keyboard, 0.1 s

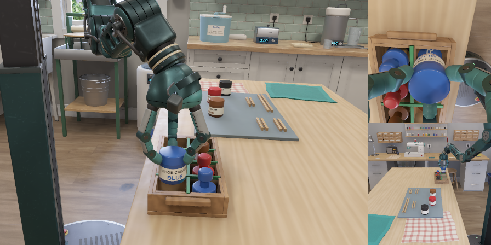R -10 263 537, 1 100 -1, -89 1 46, 43, tips 0 -30 152, 26 15 152, -26 15 152. Base. Camera 1251, 2 35 93, 100 -4 0

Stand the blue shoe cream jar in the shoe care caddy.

> f3 x15
